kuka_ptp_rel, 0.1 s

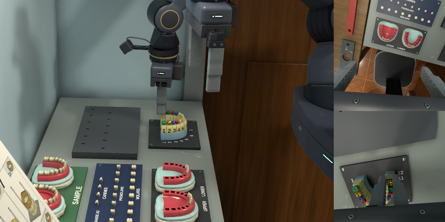R joints -5 38 -17 106 -17 35 21, 450 -255 58, 0 0 -100, -26 -97 0, 11. L joints -29 26 -7 90 -16 73 29, 451 96 275, 0 0 -100, 0 -100 0, 110. Torso joints 519. Base. Camera 686 934 580, -19 -90 -40, -98 19 4

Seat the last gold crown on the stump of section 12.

R: GRIP(16.0)
